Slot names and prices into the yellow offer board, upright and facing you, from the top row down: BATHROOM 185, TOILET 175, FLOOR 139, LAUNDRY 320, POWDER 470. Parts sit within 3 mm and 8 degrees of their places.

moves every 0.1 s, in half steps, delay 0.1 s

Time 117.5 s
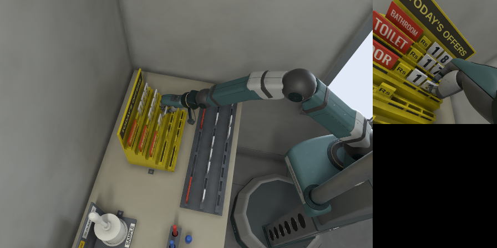C563 R485779410476597509410475536000t516538624i517554625m507545562e587679373

R492506506503500505500
R497508511504502507500
hold
R499502503502500504500
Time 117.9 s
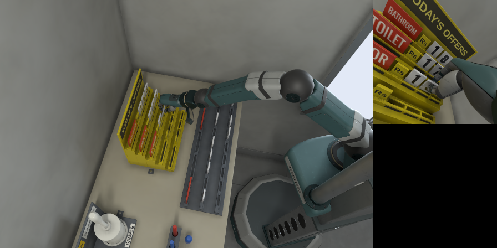C563 R483780412474596511411472536000t516538624i517554625m507545562e586681374

R500500500501500502500
hold
hold
R499504503501500502500
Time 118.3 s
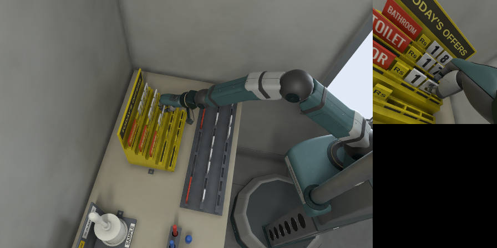C563 R483780412473596511411471536000t516538624i517555625m507545562e586681374

R498508505502500504500
R498510505
R499508503t501506498i500492497
Rt500502499i500497499
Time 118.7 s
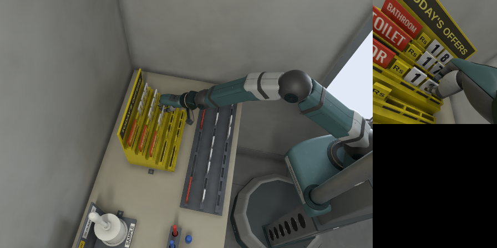C563 R483781413471595512412469536000t516539623i517555625m507545562e586682374

R500500500t500499500i500501500
Rt501497500i501503500
R500496500t500495500i500505500
Rt500491501i499509500m500499505
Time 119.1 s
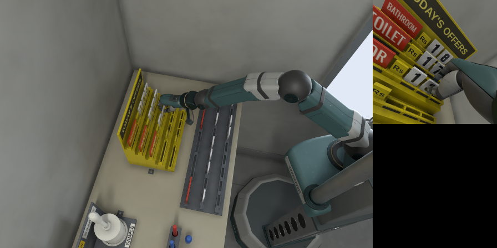C563 R483781413472595512412469536000t516536623i517557626m507545562e586682374

R500492500t500494501i499507500m500498507
R500486500i499504500m500499504
R504474498t500499500m500498504
R519466492499500498500i499500500m500499504
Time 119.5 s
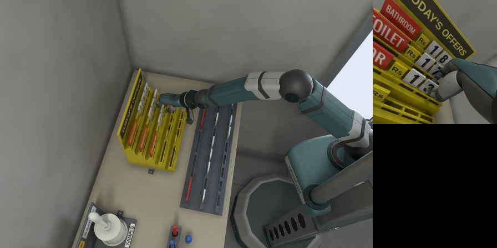C563 R483779413472595512412469536010t516530624i516565626m507544568e586681374

R540464481500498496500m500499504
R564486468499498494500
R583514456500496491500m500501502
R592530451499496489500
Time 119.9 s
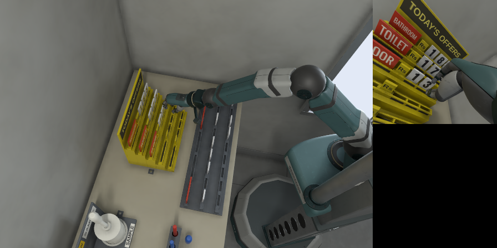C563 R492775408474596511411472535009t516529624i515565626m507542572e591673372

R594534452500494487500
R594532452500494487500
R593532453498494488500m499500501
R592532451498496488500
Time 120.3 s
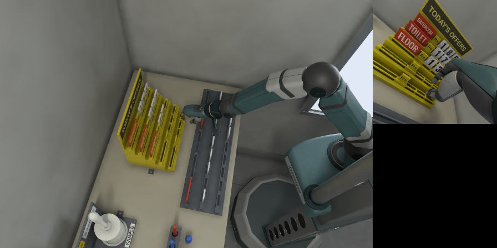C563 R512781398481598510407479531010t516529624i515565626m507543574e597666368

R590534452498494488500
R583534456499494489500
R572534461499494489500
R557532472500496491500
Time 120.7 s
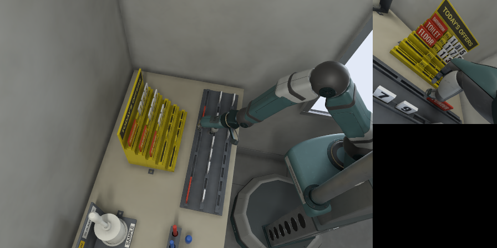C563 R530788388488599509405486528010t516529624i515565626m506543574e601661366

R543530479499498494500
R528522485500498496500
R515516490
R507508496
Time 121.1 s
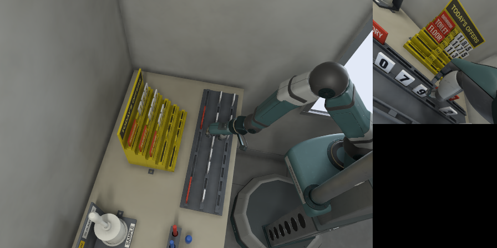C563 R538794384492599509404490526010t516529624i515565626m506543574e600662365

hold
hold
hold
R500508500
R500518500t500504500i501494500
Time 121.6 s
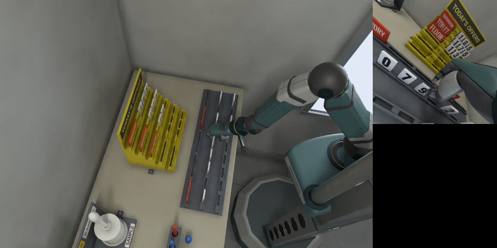C563 R538795384492599509404490526010t516529624i515565626m506543574e600662366

R500528500
R500534500i500494500
R500528500t499504500i500494500
R500518500i500494500
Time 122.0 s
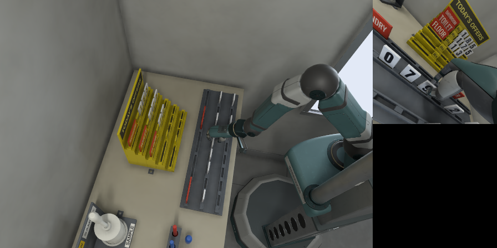C563 R538801384493599509404491526003t516533624i516559626m506543574e596666367

R500508500t500504500i501494499
R500504500t500504500i501495499
Rt500501499i500497499
Rt501504498i501494498m500500499
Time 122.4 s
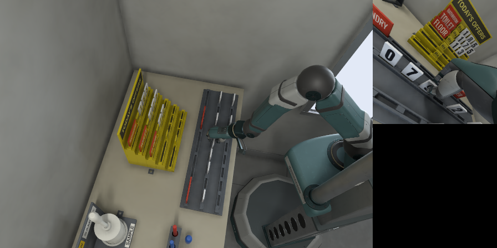C563 R538802384492599509404490526000t515536625i516554626m506543574e594668367

Rt501508497i502490496m501500497
R500498500t501510497i502490496
R500488500t501510497m500500497
R500474500m500500497
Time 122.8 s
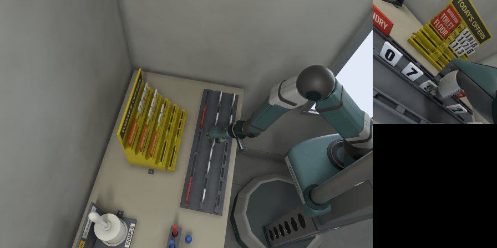C563 R538802384492599509404490526000t515536624i517552625m507543572e594668367

R502456499i501491497m500500497
R498440501m500500497
R490424510501502502500
R477418521503502505500m500500497
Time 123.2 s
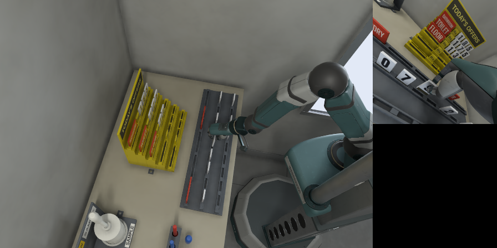C563 R538792384492599509404490526000t515536624i516552625m506543568e600662365

R456434541508504514500
R436458559509506520500m500500497
R424476570510506522500
R420480572512506523500
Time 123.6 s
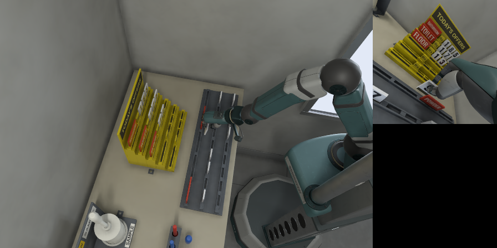C563 R527780394482597514406479528000t515536624i517552625m506543565e606657365

R423480573515504524500m500501499
R425480572515504524500
R425482572514504522500
R425482567512504523500
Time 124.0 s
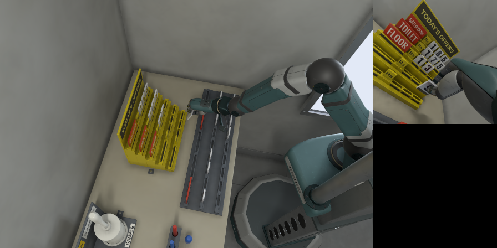C563 R511776409468592523412462529000t515536624i517552625m506544563e600664371

R429488558511504521500
R435494548511502517500
R445502534509500513500
R454506520507498510500
